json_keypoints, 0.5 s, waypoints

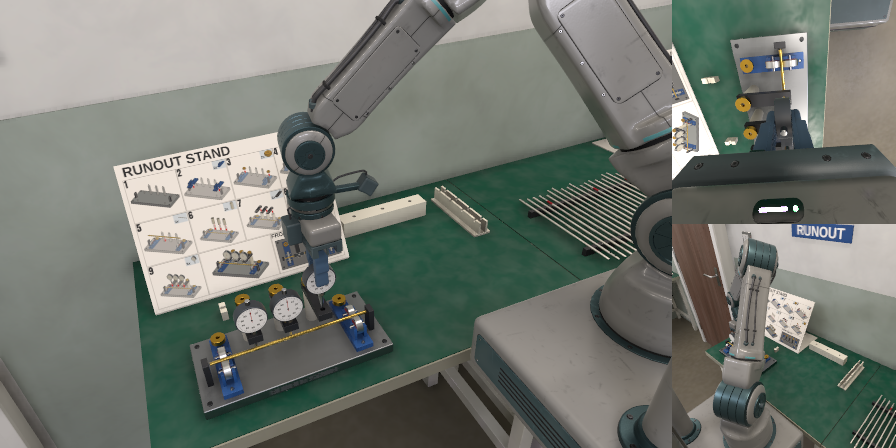R 344 389 175, 0 0 -100, -100 -1 0, 18. Base. Camera -246 560 668, 79 -28 -55, -37 -93 -6
{"arm": {"points": [344.2, 388.7, 295.0, 363.2, 388.8, 175.0, 325.7, 388.4, 175.0]}, "base": [0.0, 0.0, 0.000]}

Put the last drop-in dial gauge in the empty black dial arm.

{"arm": {"points": [344.6, 388.1, 282.0, 355.0, 388.3, 162.1, 335.0, 388.0, 162.0]}}
